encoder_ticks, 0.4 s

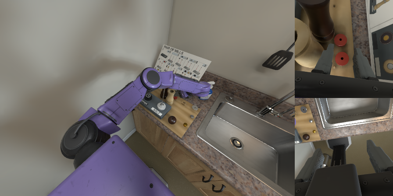R joints 142 0 18 26 59 -160 79, 552 -199 487, 0 0 -100, 0 -100 0, 94. L joints 100 8 51 57 48 110 90, 646 228 69, 14 68 -72, 98 -20 0, 42. Torso joints 804. Base. Head 41 49. Camera 109 51 603, 50 43 -75, 66 -75 0
3666,2046,2249,2342,2715,227,2950,94,3191,2137,2632,2698,2592,3297,3072,42,804,0,0,2048,2515,2602

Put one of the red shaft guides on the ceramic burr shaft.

3668,2046,2249,2344,2713,230,2948,94,3139,2123,2632,2663,2580,3267,3101,42,804,0,0,2048,2515,2601
